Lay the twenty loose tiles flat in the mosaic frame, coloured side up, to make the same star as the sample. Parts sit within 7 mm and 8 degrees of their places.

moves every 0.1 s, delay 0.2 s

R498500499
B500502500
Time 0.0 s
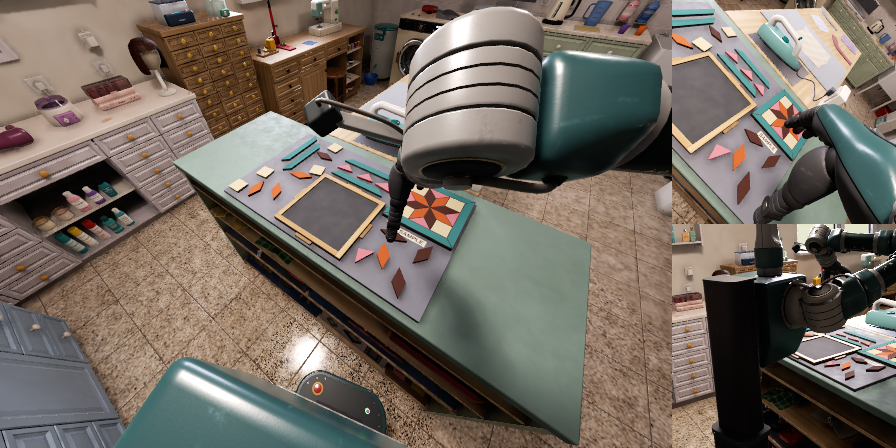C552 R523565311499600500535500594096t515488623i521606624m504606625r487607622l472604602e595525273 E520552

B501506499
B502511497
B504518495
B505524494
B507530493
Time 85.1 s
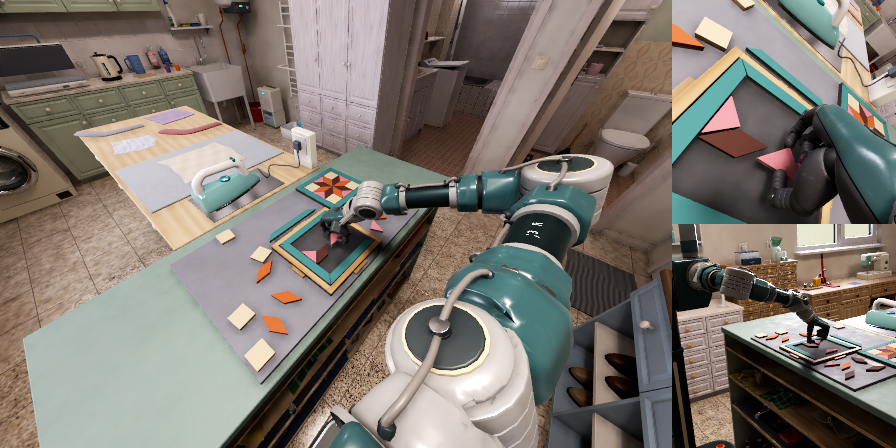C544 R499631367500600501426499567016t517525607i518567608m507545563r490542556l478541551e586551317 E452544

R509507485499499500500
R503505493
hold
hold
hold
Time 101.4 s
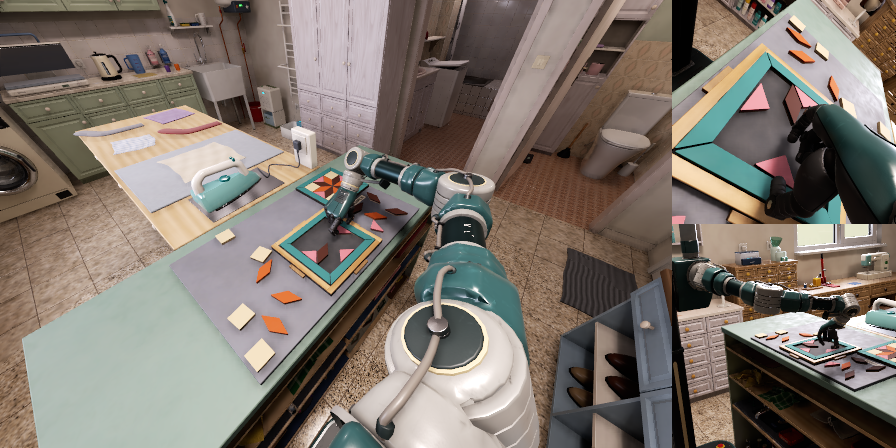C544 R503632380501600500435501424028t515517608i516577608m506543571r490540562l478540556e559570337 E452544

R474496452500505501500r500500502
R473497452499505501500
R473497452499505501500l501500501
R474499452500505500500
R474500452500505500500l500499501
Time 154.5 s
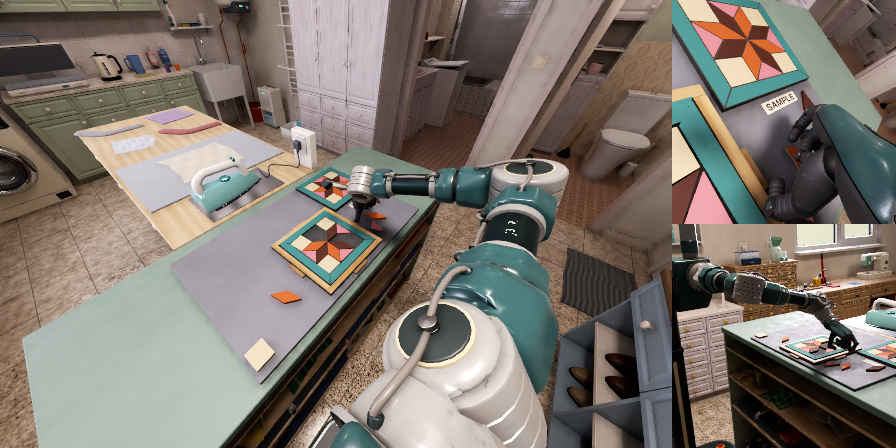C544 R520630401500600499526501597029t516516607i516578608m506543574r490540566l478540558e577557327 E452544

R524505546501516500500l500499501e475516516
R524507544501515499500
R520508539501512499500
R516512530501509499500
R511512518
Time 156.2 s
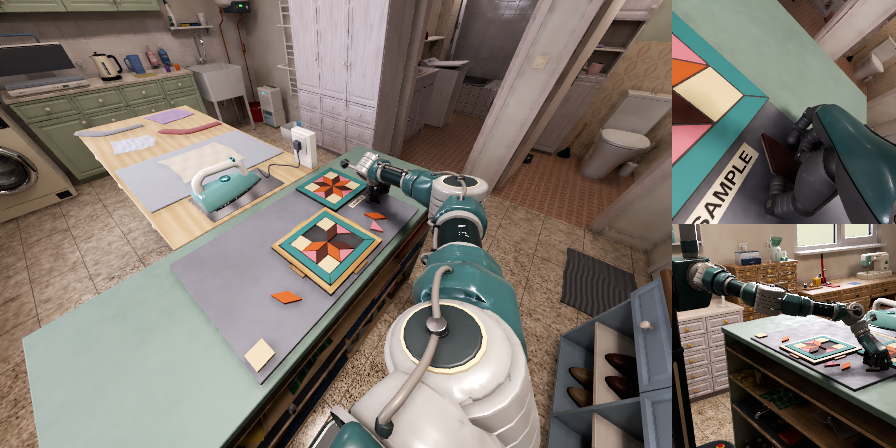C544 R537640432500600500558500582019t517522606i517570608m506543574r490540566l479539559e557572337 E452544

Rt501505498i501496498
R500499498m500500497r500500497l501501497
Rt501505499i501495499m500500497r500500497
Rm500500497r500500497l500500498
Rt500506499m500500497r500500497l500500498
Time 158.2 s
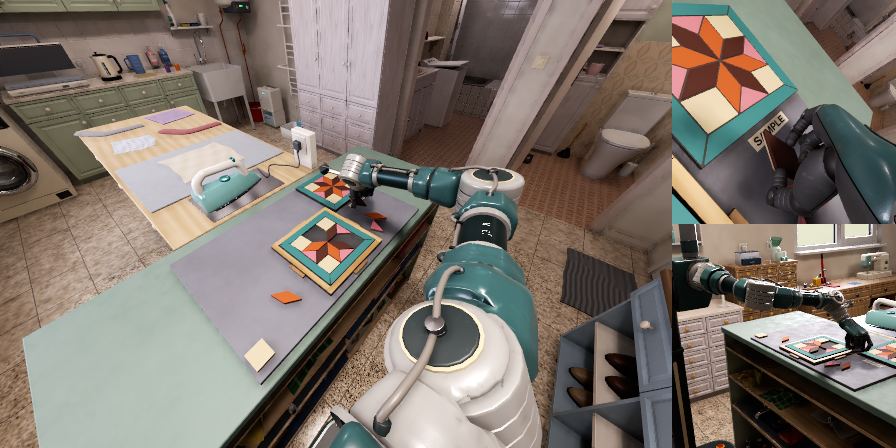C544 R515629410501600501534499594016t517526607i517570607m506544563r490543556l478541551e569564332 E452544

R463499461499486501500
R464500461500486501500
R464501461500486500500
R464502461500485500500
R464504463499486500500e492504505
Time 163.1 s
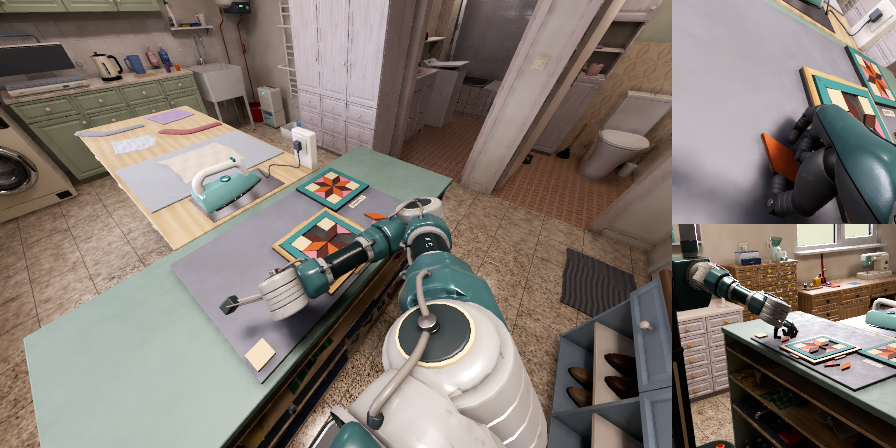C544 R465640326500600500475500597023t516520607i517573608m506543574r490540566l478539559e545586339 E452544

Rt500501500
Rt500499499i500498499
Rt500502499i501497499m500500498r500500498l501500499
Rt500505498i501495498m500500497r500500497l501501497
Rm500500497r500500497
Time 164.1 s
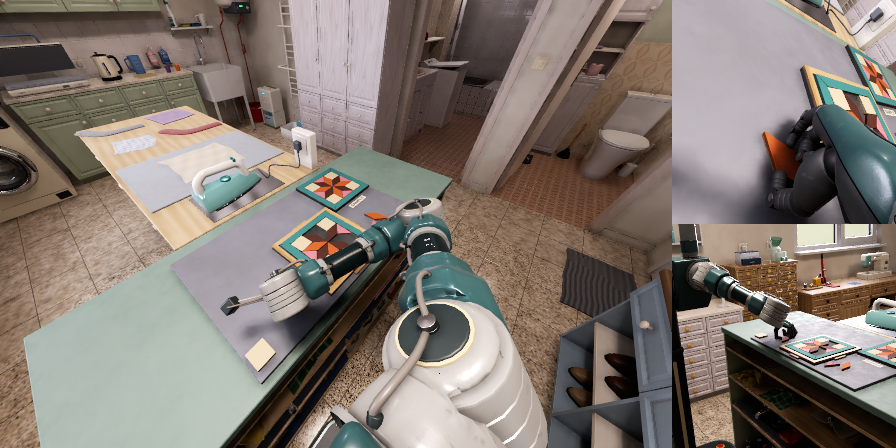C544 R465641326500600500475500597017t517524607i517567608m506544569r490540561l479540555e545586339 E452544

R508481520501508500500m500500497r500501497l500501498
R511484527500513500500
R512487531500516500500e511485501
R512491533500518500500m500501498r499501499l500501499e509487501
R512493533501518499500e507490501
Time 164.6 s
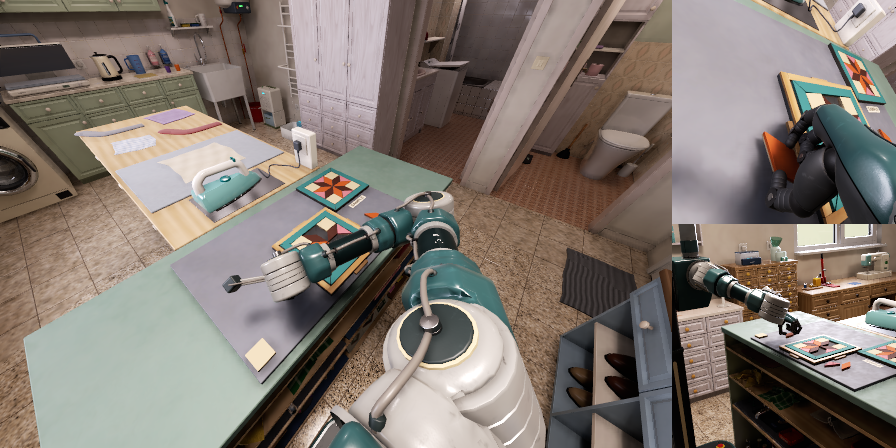C544 R469633335500600500489500599017t517524607i517568608m506544565r490541557l478541552e550580339 E452544

R513495533501518499500
R513496533500518500500r500502499
R513497534500518500500
R513498534501518500500
R512499534501518499500
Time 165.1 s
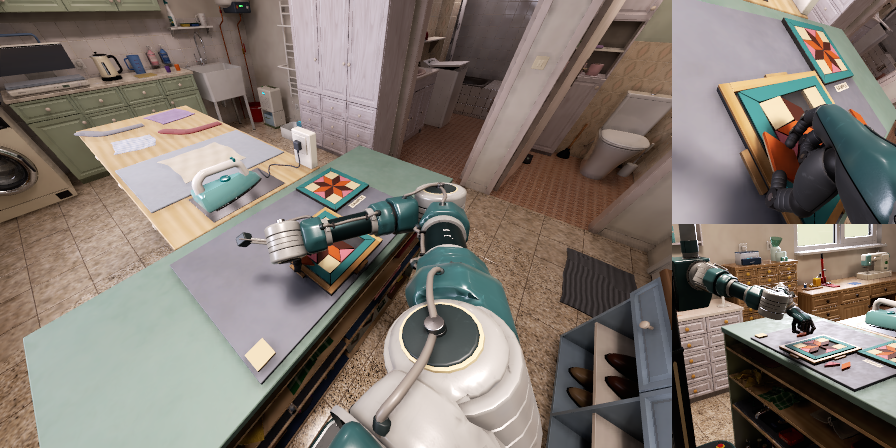C544 R476630353500600499521501598017t517524607i517568608m506545563r490542556l478542551e552576339 E452544

R512500533501518499500
R512501533500518500500
R513503532500517500500
R512504530501515500500
R511505526501512499500
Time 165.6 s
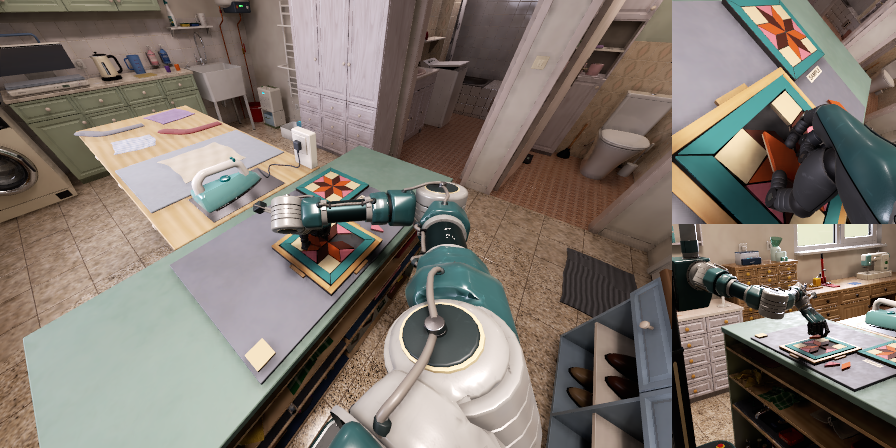C544 R482630371500600499551501586017t517524607i517568608m506545563r490543556l478542551e551576339 E452544

R508506518501507500500e498499501
R504507510e499497501
R502504504e500499500
hold
R500499499500500500500
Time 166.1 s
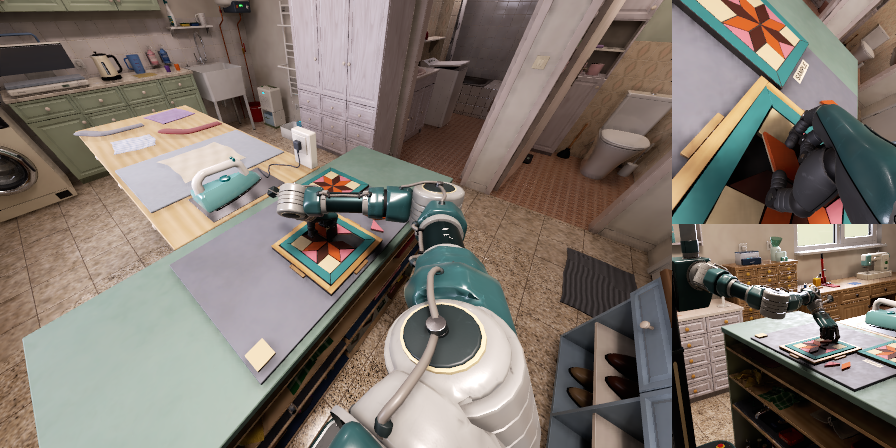C544 R486634381501600500562500578017t517524607i517568608m506545563r490543556l478542551e550576340 E452544

hold
R500500498
R500504498
R500508498
R500506499
hold
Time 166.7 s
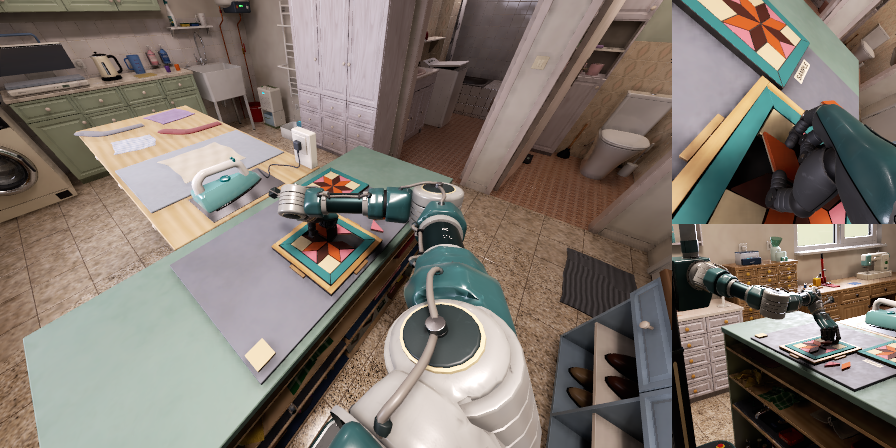C544 R486635381501600500562500578017t517524607i517568608m506545563r490543556l478542551e550577340 E452544

hold
hold
Rt500503499i501496499
Rt501500500i500499500
Rt500499500i500501500
R501497499t500498500i500502500
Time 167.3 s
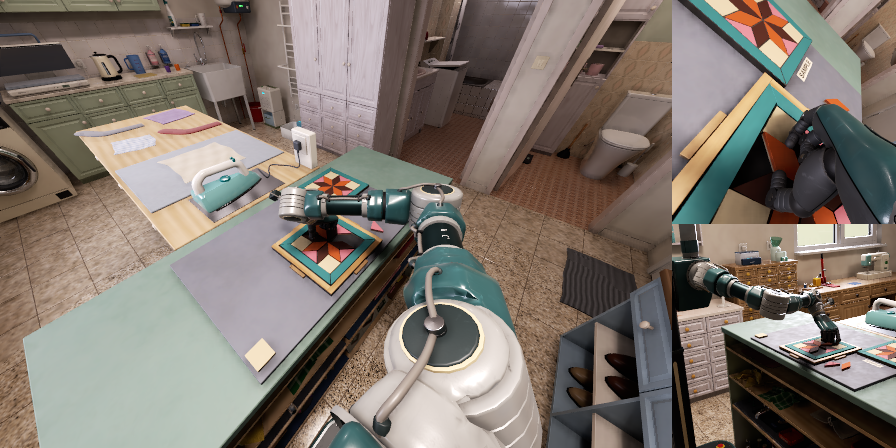C544 R486636382501600500562500578017t517524607i517568608m506545563r490543556l478542551e550578339 E452544

R503493499t499497500i500503500
R507488500500501500500t499495500i499506500m500499503r500498502l500499502
R517485503500503500500t499497499m500499507r500499504l501497503
R529484507500507500500i499503499m500498507r500497504l501498505
R541486511500511500500m500500506r500499505
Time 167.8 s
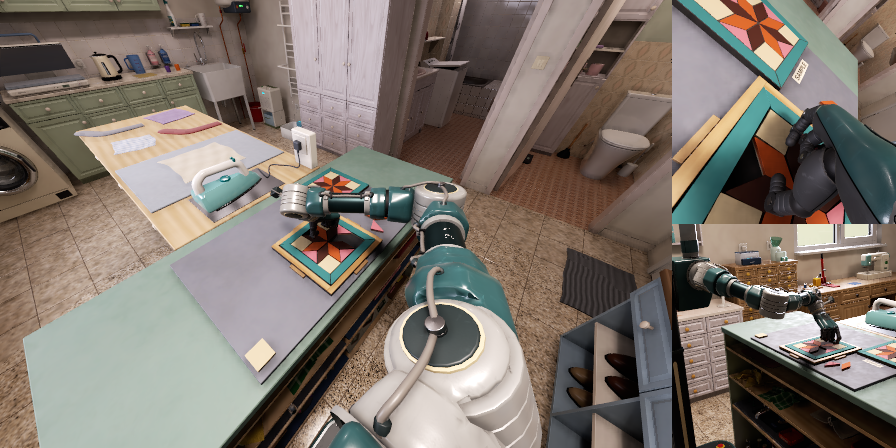C544 R490633382501600500564500577025t517519607i516573608m506544566r490542558l478540553e553575339 E452544

R549489513500514500500m500500504r500500504
R553493514501515500500m500501503r500500504l500500502
R553496514501515500500r500500502
R553499514500515500500m500500501r500500502l500500502
R552501513500514500500r500500502
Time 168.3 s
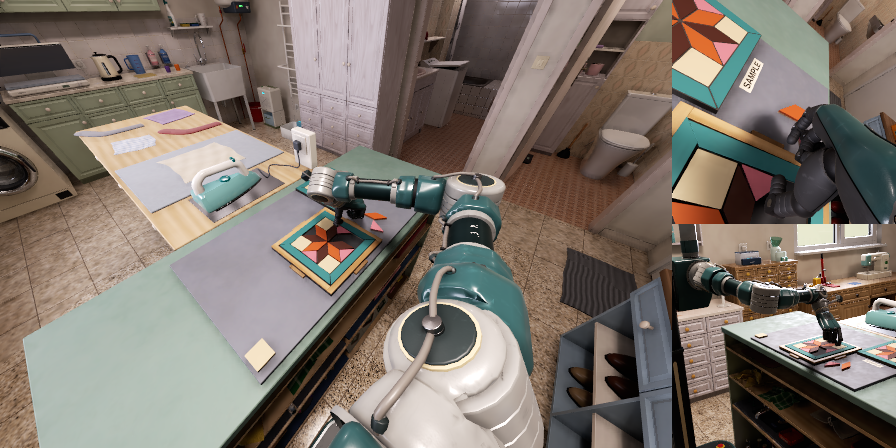C544 R511628388500600500578500562025t516519606i516574607m506543573r490540564l479539558e563569335 E452544

R546503511500512500500
R537505509500509500500
R525506506500506500500
R515506502
R506504500
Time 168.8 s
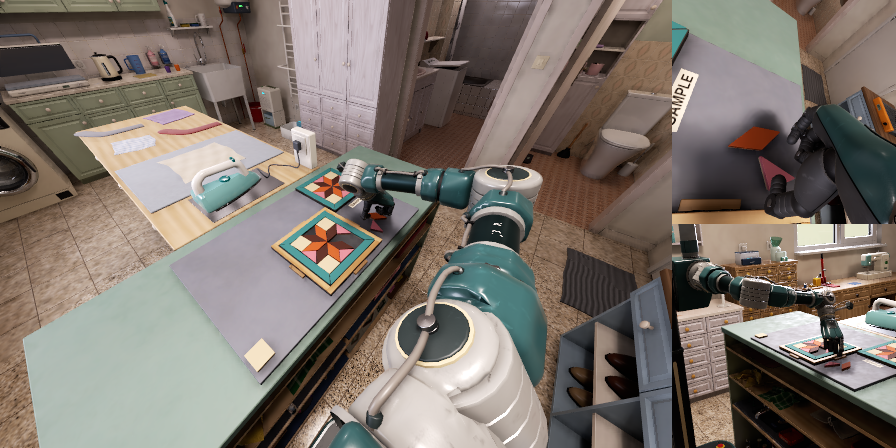C544 R535630395499600499590501544025t516519606i516574607m506543574r490540566l478539559e572562330 E452544

R502501499501500499500
hold
hold
R500499498501500499500t500497501i500503500
R499500498501499498500t499492507i499509507
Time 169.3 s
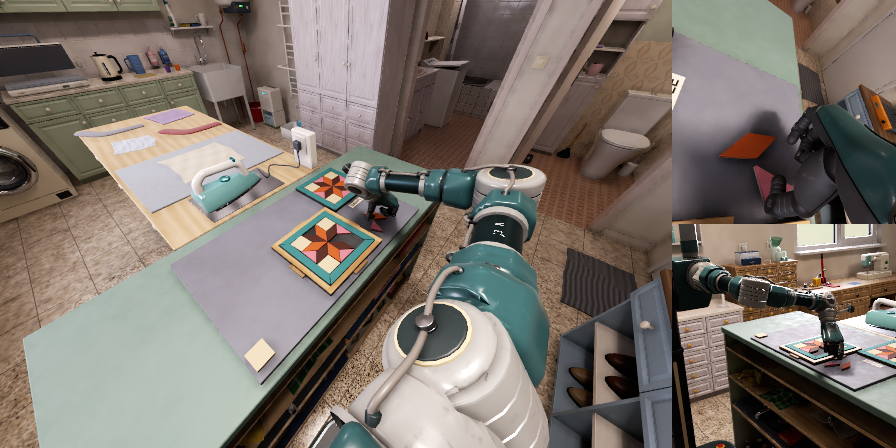C544 R537631395500600500590500543025t516519606i516574607m506543574r490540566l478539559e573562330 E452544

R499500498501499497500t499489513i499514516
R499500499502500496500t499489515i499509514
R499500498502500496500
R499501498502500497500i500501502
R499500498502500497500
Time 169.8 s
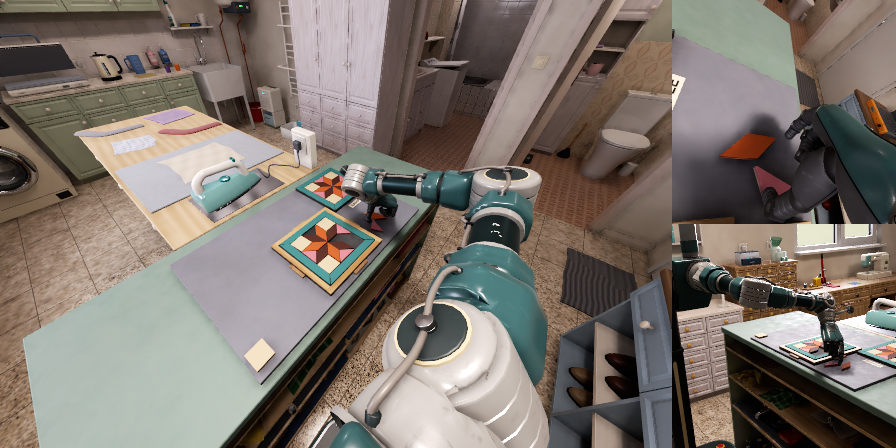C544 R536632395506600503590494544046t515505623i515588623m506543574r490540566l478539559e572563330 E452544

R499500498502500497500
R499501498502500497500
R499501498501500497500
R499500498501500498500
hold
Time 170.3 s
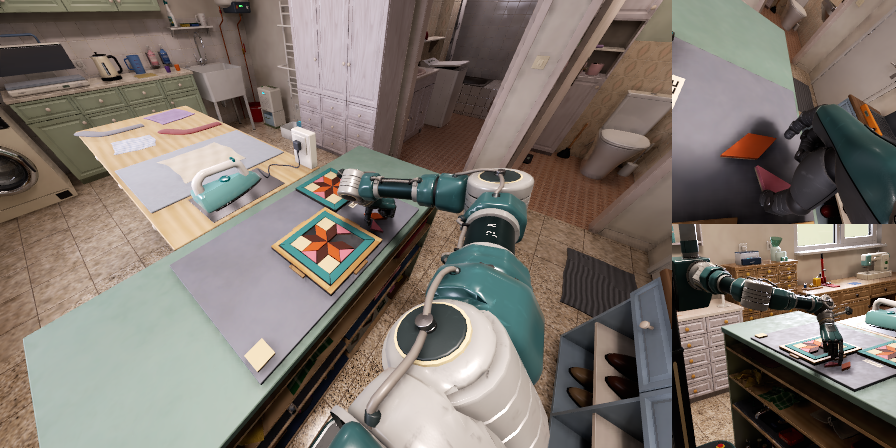C544 R536633395510599505589488544047t515505624i515589624m506543574r490540566l478539559e571564331 E452544

hold
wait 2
R501502499
R502504499500501500500
R501505499
R500503499
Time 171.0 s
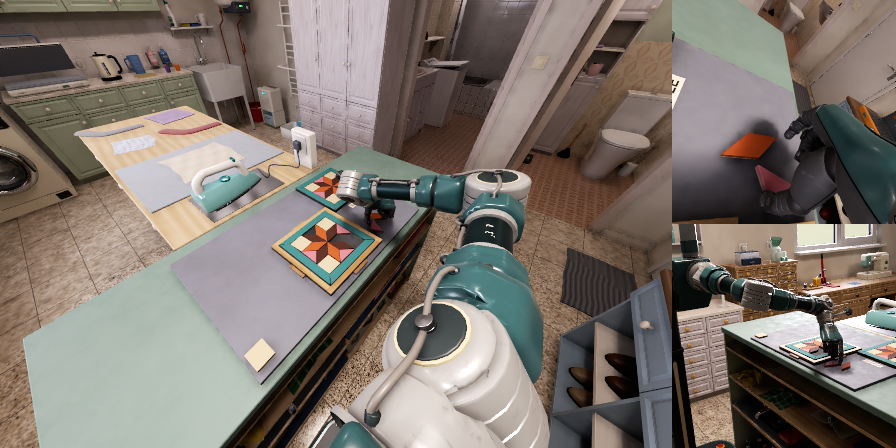C544 R536633395512599506589487544047t515505624i515589624m506543574r490540566l478539559e570565331 E452544

R502502499
R505500499
R509499499
R511499499
R514499499
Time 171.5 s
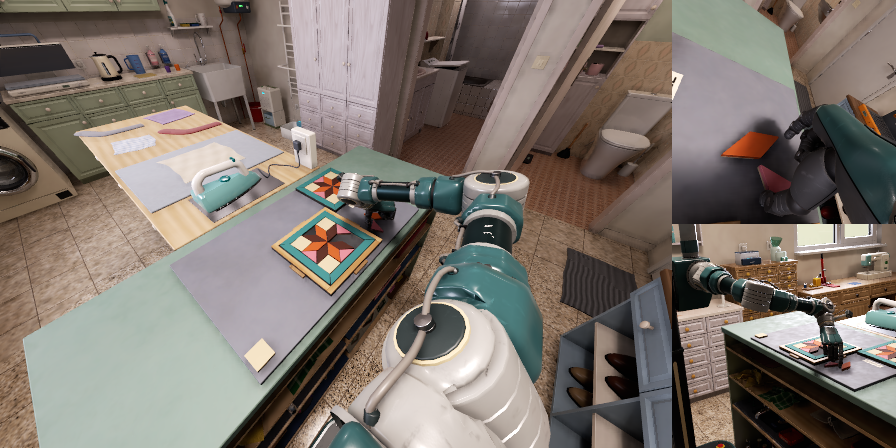C544 R538635396512599506589487543047t515504624i515589624m506543574r490540566l478539559e571565331 E452544

R515499499
R515499499
R513499499
R510499499
R507499499
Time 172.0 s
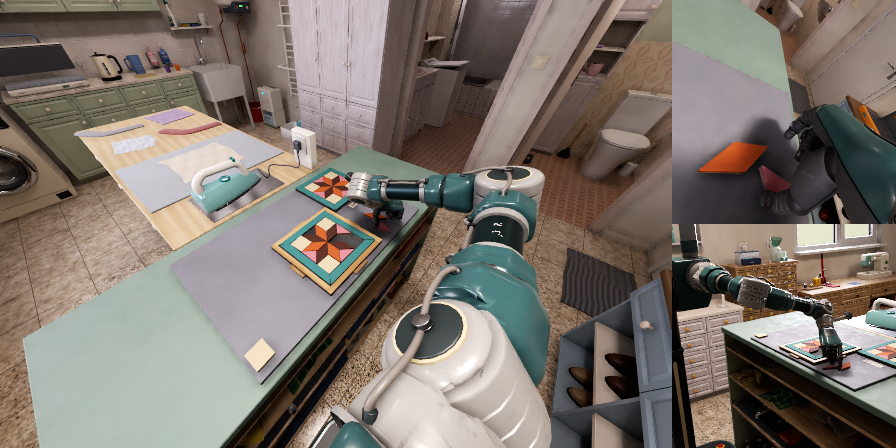C544 R545635396512599506589487543047t515504624i515589624m506543574r490540566l478539559e574561329 E452544

R503498499
R501495499
R499492499
R499491498
R499494498
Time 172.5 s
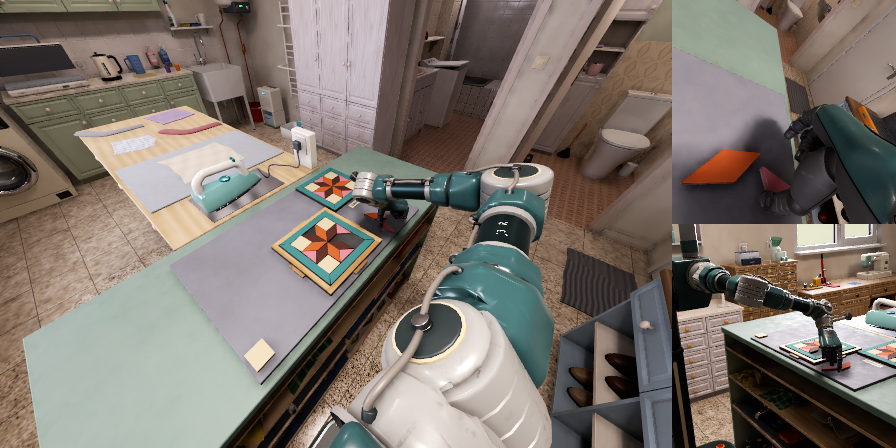C544 R547634396512599506589487543047t515504624i515589624m506543574r490540566l478539559e575560328 E452544

hold
hold
hold
R500499498497500506500t500503495i500494491
R500499497494500512500t500508488i501489483
R500499495495501510500t500511484i501489485
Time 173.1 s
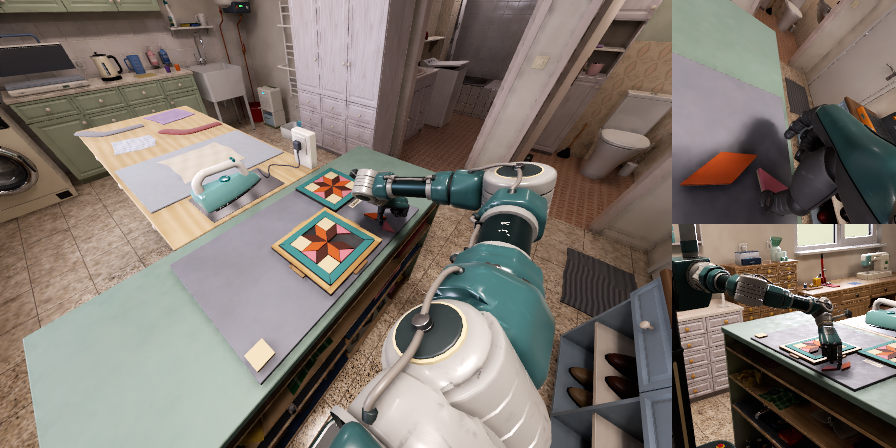C544 R547632396511599505589488543046t515505623i515589624m506543574r490540566l478539559e576559328 E452544

R497500493498502504500t501510488i501497493
R494502491500503501500t501504494i501497499
R493503490500504500500t500503498i500498500
R494504489500504500500t500501499i500496499r500500499
R495506490500503500500i500499500r499500500
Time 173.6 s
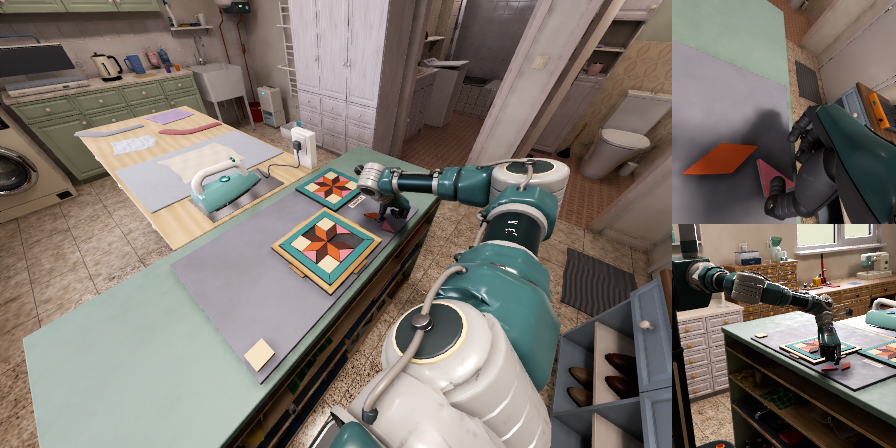C544 R545633393500600500591500540027t516518607i516576608m506543574r490540566l478539559e577557327 E452544

R496507492500503500500r499500500
R497509493500503500500r500500501
R498508495r501500500
R499507496500501500500
R499505497
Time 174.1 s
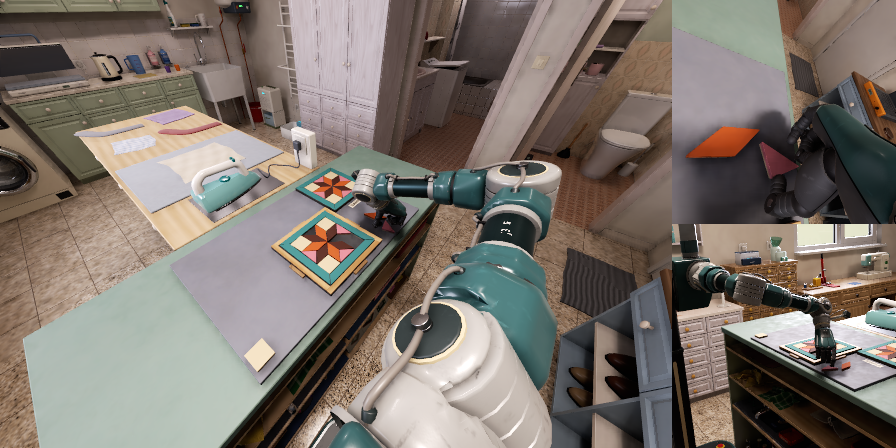C544 R543637390500600500594500535025t516519606i516574608m506543574r490540566l478539559e576559328 E452544

R500503498
R500501499
hold
hold
hold
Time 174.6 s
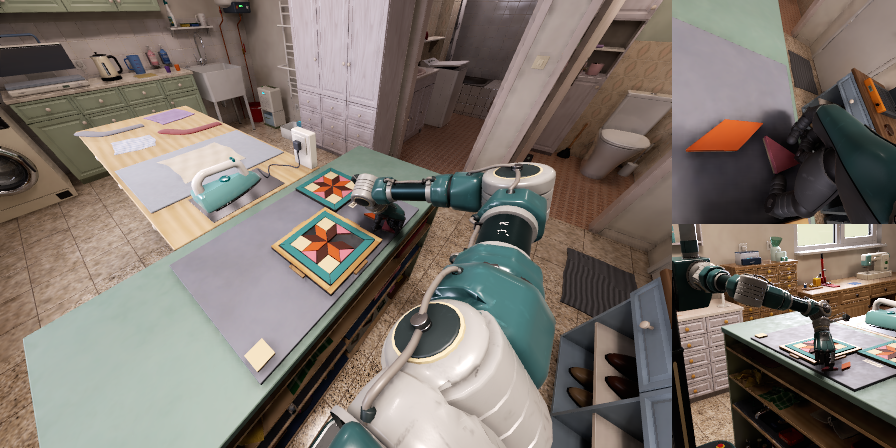C544 R542639389500600500594500535025t516519606i516574608m506543574r490540566l478539559e575560328 E452544

R500502499t501505500i501495500
R501505499t501509500
R501505499t501505500i501495500
Rt500501500i500495500
Rt499495500i499499499
Rt499498500i500498499m500500499r500500499l501500499
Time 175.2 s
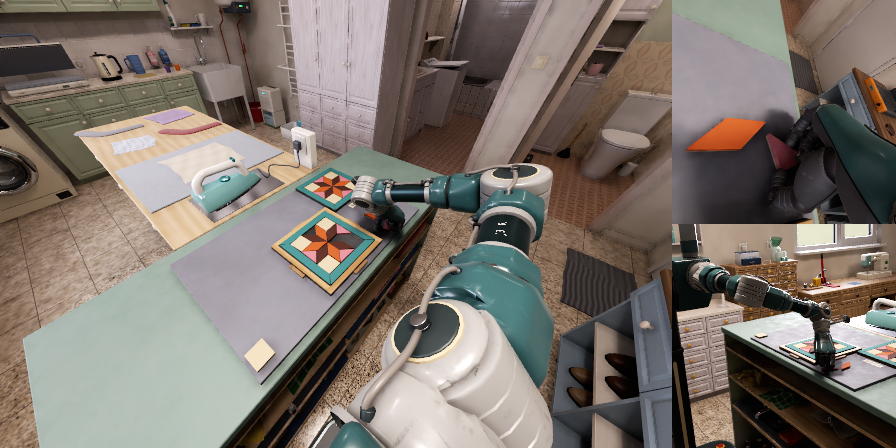C544 R542641389500600500594500535016t517525606i517569608m506543574r490540566l478539559e575560328 E452544

Rt500502499i501496498m500500497r500500497l501500497
Rt501506499i501493498
Rt501506499m500500497r500500497l501500497
Ri501493499m500500497r500500497
Rt500506498i501493498m500500497l500500498
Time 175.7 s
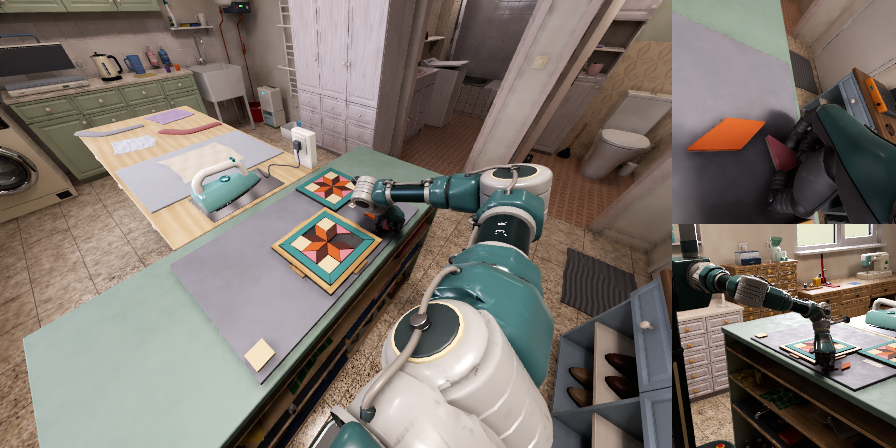C544 R542641389500600500594500535016t517524606i517567607m506543571r491540563l479539556e575561328 E452544

R499499499m500500497r499500497l500500498
R498494499m500500497l500500498
R495487498500499500500m500500497r500501497l500501498
R488481497501494500500
R481479496501488500500m500501498r500501498l500501499
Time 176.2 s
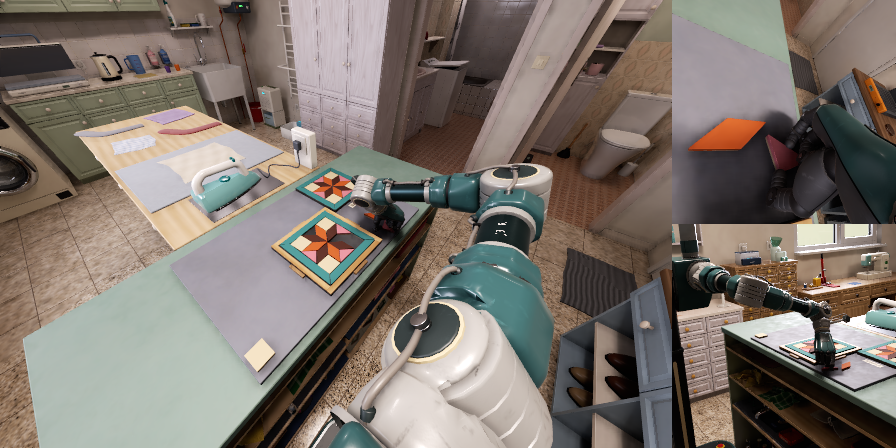C544 R542639389500600500594500535016t517525607i517567608m507543566r490540559l479539553e575561328 E452544

R477482496500481500500
R476487496499477500500
R475491496500474500500m500501499r500501499l500501499
R475492496500474500500
R475493495500474501500
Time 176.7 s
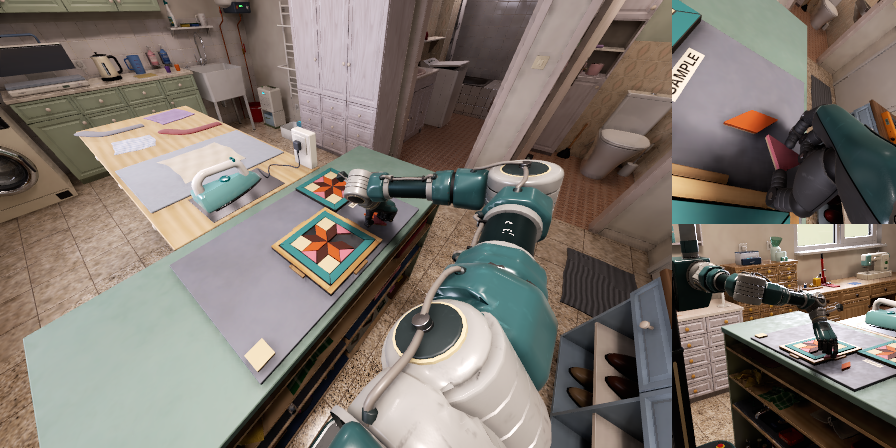C544 R530631388500600500577500564016t517525607i517567608m506545564r490541557l478541552e577558327 E452544

R475494495500474501500r499501499
R475496495500474500500
R474496495500474500500
R474497496500474501500
R475497496500474501500
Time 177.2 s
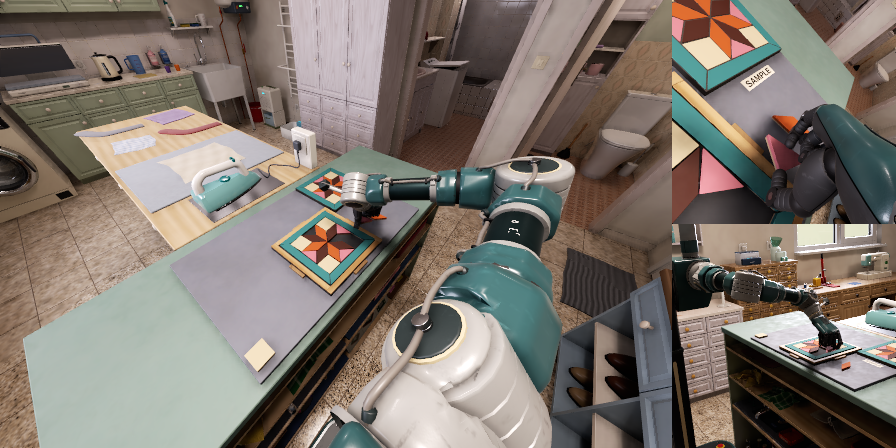C544 R517628387501600500540500592016t517525607i517567608m506545563r490542556l478542551e578556326 E452544

R475498495500474501500
R475498495500474500500
R475499496500474500500
R474500496500474501500
R474501496500474501500
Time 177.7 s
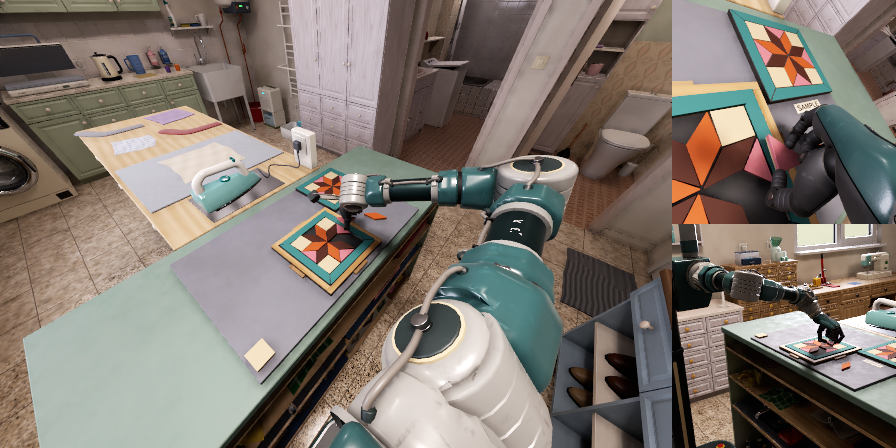C544 R506627385501600500499500600016t517525607i517567608m506545563r490542556l478542551e578556326 E452544

R474501495500474501500
R475501495500474501500
R475502495500474500500
R475503496500473500500
R474504496500474501500
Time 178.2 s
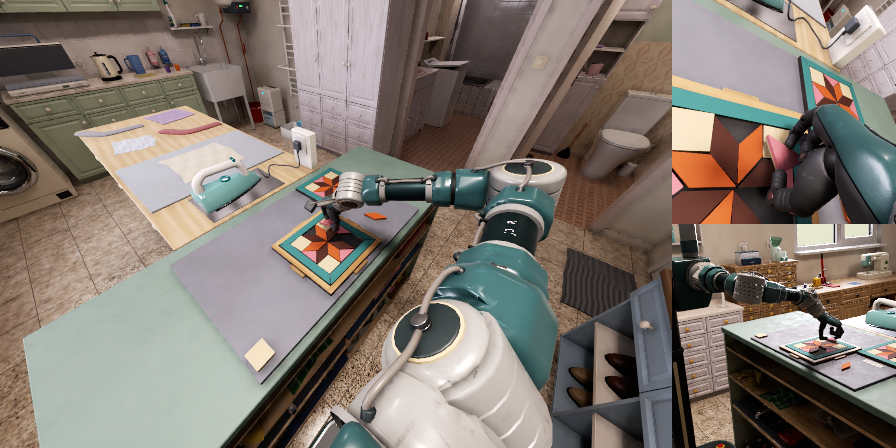C544 R492628384500600500454500589016t517525607i517567608m506545563r490542556l478542551e577558327 E452544

R476505496500478501500
R478507495500482500500e487511509
R483509496500489500500e489508507
R489509497t499504498r500501500
R495507497
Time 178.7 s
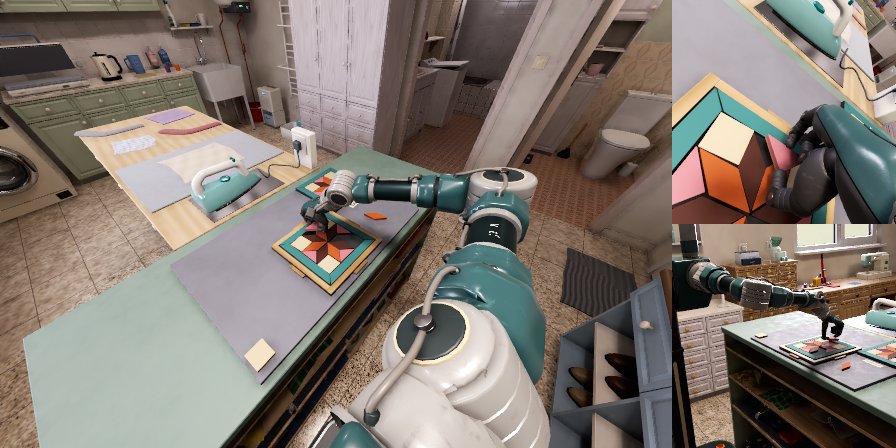C544 R480632383500600500423500564016t517525607i517567608m506545563r490542556l478542551e570564331 E452544

R499502498
hold
hold
R500501499500501500500
R500503499500502500500
R500505498
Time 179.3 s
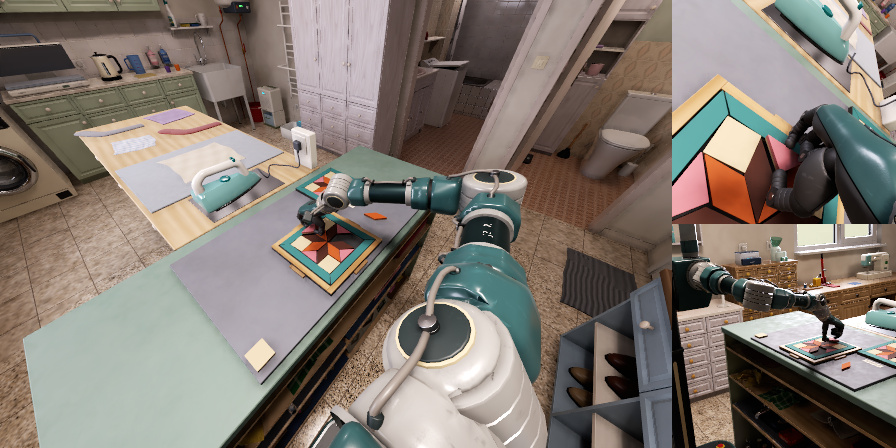C544 R478634383500600500423500564016t517525607i517567608m506545563r490543556l478542551e569565332 E452544

R500505498
R500503498
hold
hold
Rt499503498i501494497
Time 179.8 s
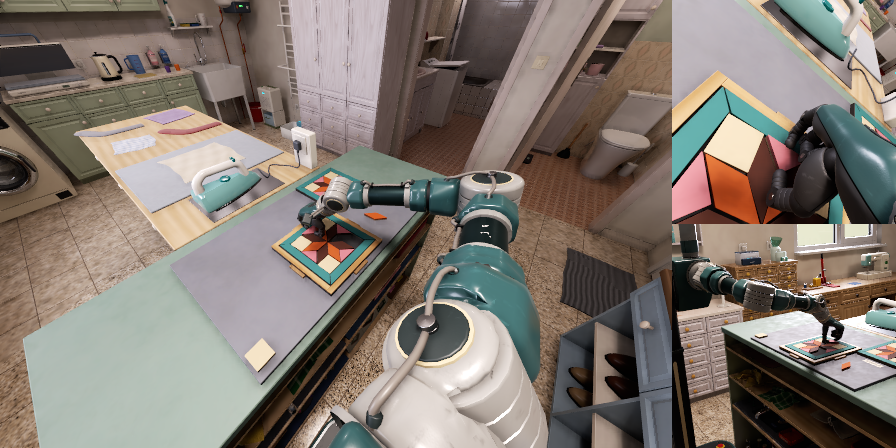C544 R478636383500600499424500565016t517525607i517567608m506545563r490543556l478542551e569566332 E452544

R500498499t500501499i501498499
Rt500499500i500501500
R501498499t500498500i500501500
R505495500t500497500i500502500
R510491502500501500500t499495500i499506500m500499503r500498502l500499502
R520490507500506500500t500495500i499508500m500499506r500498504l500499503
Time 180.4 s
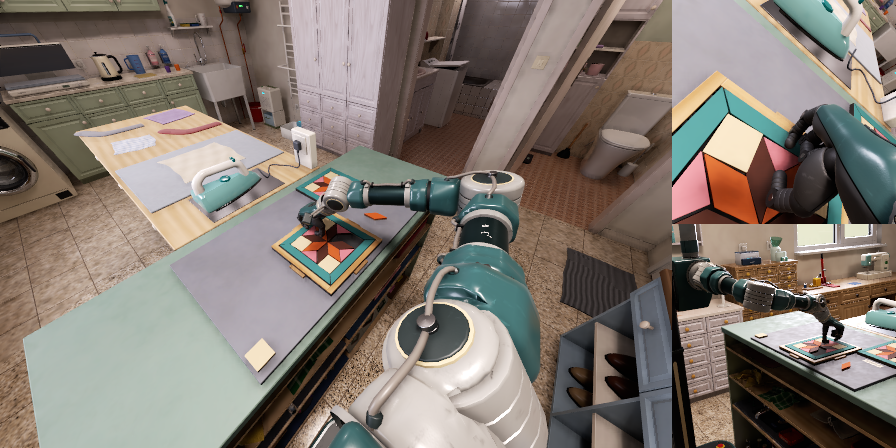C544 R479636383500600499424500565018t517523607i517568608m506545563r490543556l478542551e569566332 E452544

R530491511501511500500t500497500m500500506r500498507l501497504
R540493514501515500500m500500506l501499505
R545494517500518500500m500499505r500499504
R548496518500520500500m500499504r500500502l500500503
R548498518500520500500r500500502
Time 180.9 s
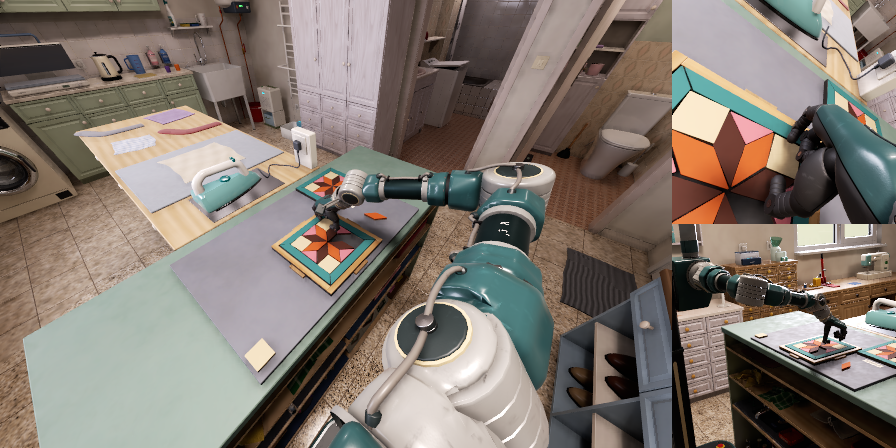C544 R495631389499600500439500579027t517518607i516576608m506544572r490540564l479539557e577558327 E452544

R547500518500520499500r500500502l500500502
R547501518500520499500
R547504518501520499500
R547506517501520500500
R541510515501516500500
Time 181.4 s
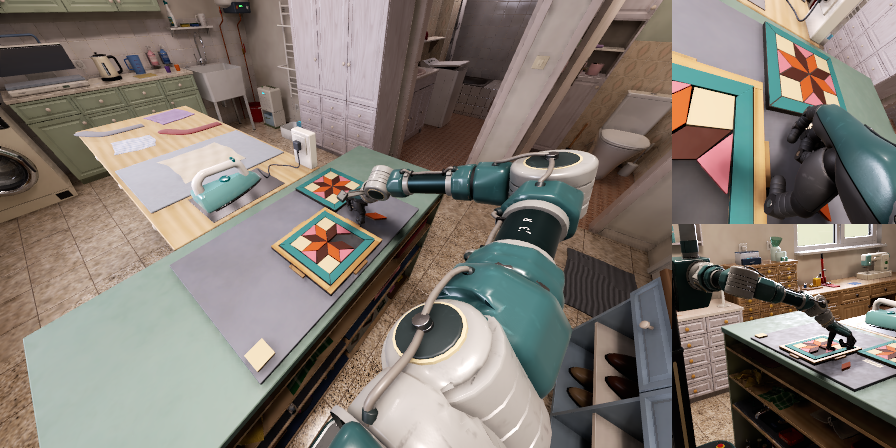C544 R520632399500600500470500596027t517518607i516576608m506543574r490540566l478539560e582551322 E452544

R534512512500512499500
R521512507500507499500
R511511503
R504507500
hold
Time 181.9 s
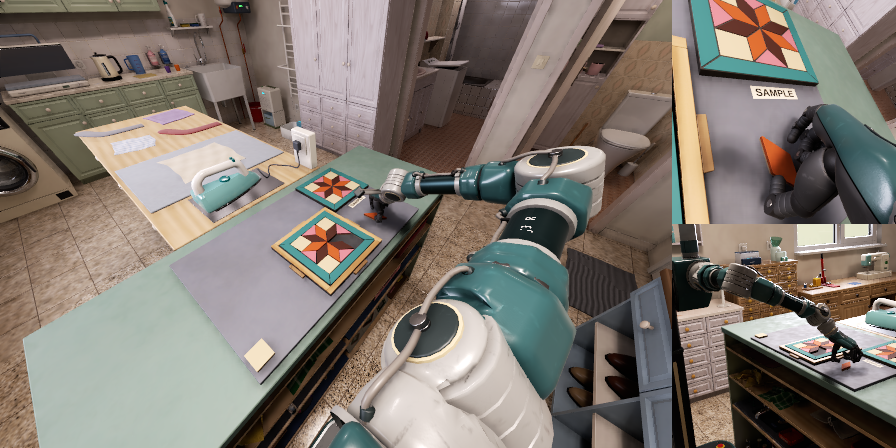C544 R534637405500600500489500599027t517518607i516576608m506543574r490540566l478539560e582550321 E452544

hold
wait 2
R499502498t500503500i500497500
R499505498t500505500i500494500
R499505498
Ri501494500
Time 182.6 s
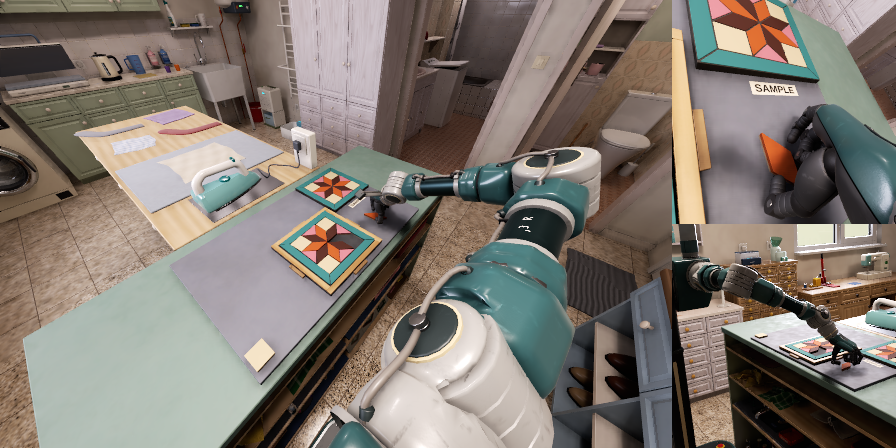C544 R535639405500600500489500599024t517520607i516575608m506543574r490540566l478539560e582551322 E452544

Ri501495500
hold
Rt500498499i500498499
Rt500501499i500497498m500500498r500500498l501500498
Rt501505498i501495497m500500497r500500497
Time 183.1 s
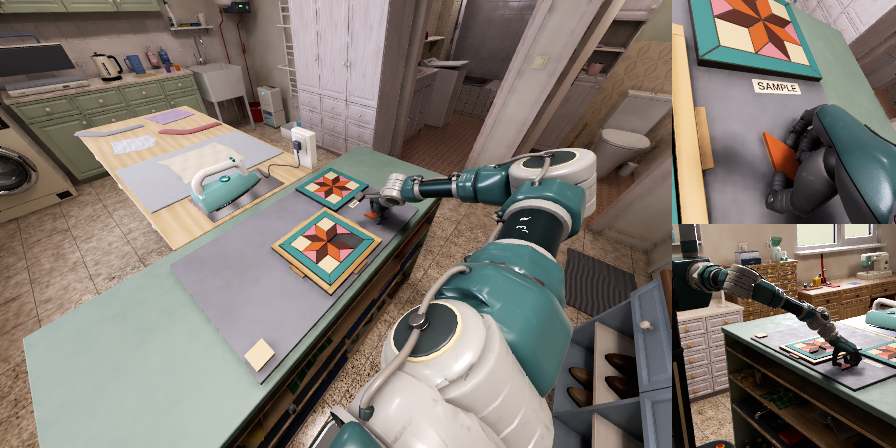C544 R535640405500600500489500599018t516522607i517568609m506543574r490540566l478539560e581551322 E452544

Rm500500497r500500497l501500497
Rt500506498i501493498m500500497r500500497
R500498498m500500497r500500497l501500498
R498493497m500500497r500500497l500500498
R496487495500499500500t500505498m500500497r500500497l500500498
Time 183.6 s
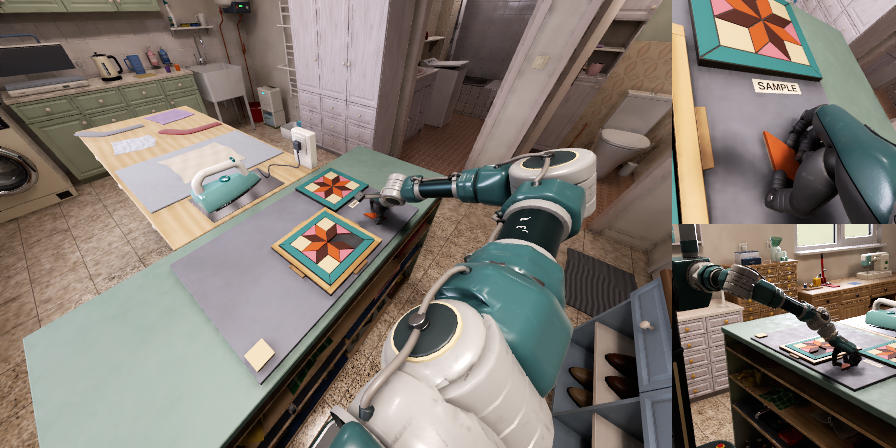C544 R534640405500600500489500599017t517524606i517568608m506544570r490540562l479539556e581551322 E452544

R490482490500495500500e505497495
R484482484500490500500m500500497r500501497l500501498
R478485479500486500500
R475489476500483500500
R473492475500481500500m500501498r500501499l500501498
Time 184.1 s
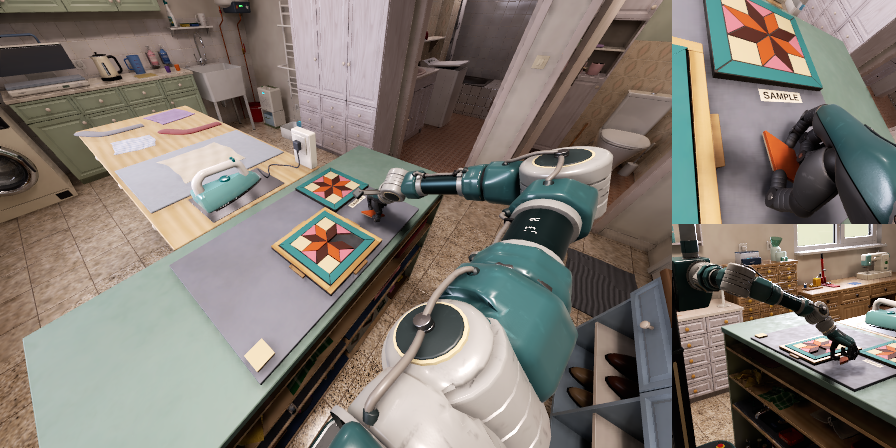C544 R530634401500600500479500598017t517524607i517568608m507544565r490540558l479540553e584549320 E452544

R473494474500480500500
R473496474500481501500
R473498474500481501500r499501499
R473500474500481500500
R473502474500481500500
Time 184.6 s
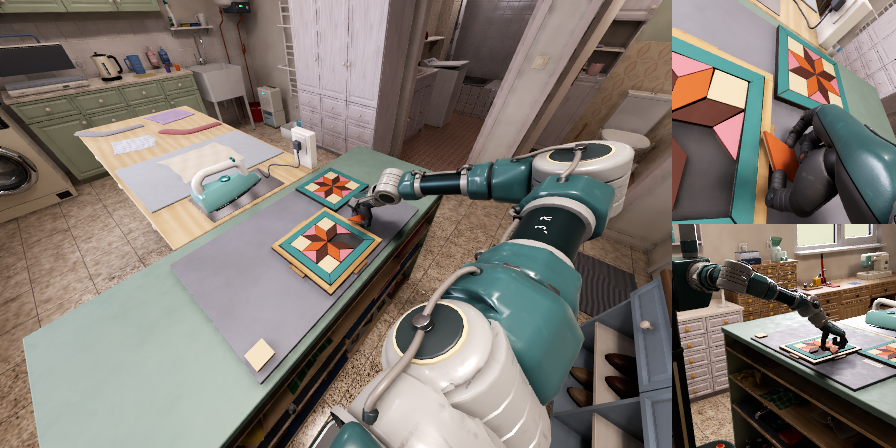C544 R516630389500600501449500586017t517524607i517568608m507545563r490542557l478541551e585547318 E452544

R475503477500484500500
R479504480500487500500
R484505485499492500500
R490506489499496501500
R495504494
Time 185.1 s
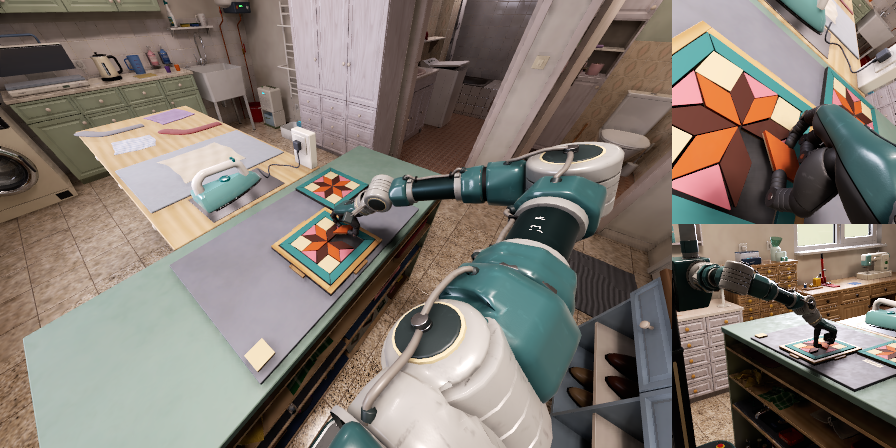C544 R504632378501600501426500568017t517524607i517568608m507545563r489542556l478541551e583549320 E452544

R498501496
hold
hold
R500502499500499500500
R500504499500497500500
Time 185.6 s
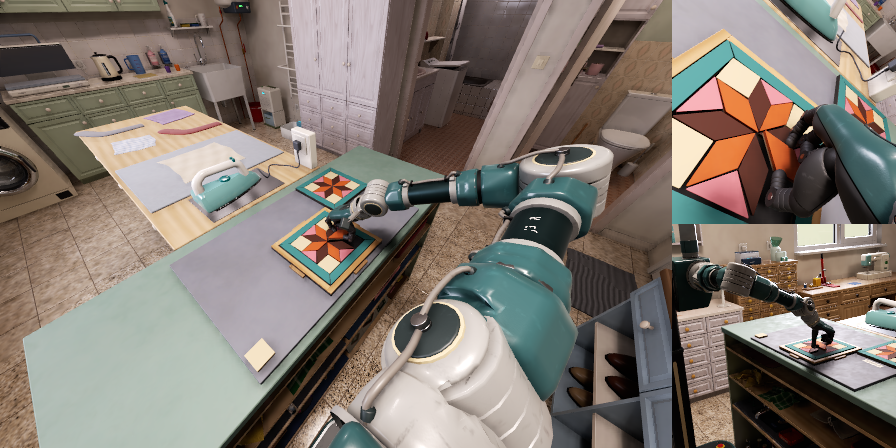C544 R502634376500600500425500566017t517524607i517568608m507545563r489542556l478541551e583549321 E452544

R500506498
R500505498
R500503498
hold
hold
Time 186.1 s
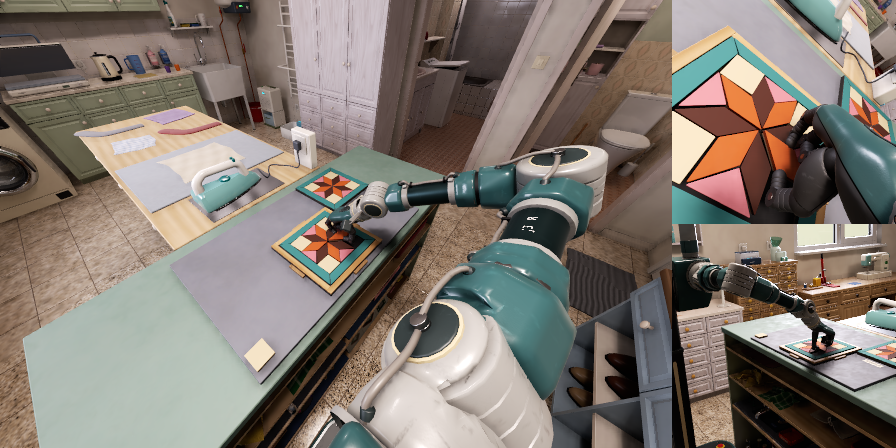C544 R502636376500600500423500564017t517524607i517568608m507545563r489542556l478541551e582550322 E452544

Rt499503499i501494498r500501500
R500498498t499501499i500498499
Rt500499500i500501500r500499500
Rt500498500r500499500
R498494495t500497500i500502500
R495489490500499500500t500496500i500505500m500500502r500500501l500499501
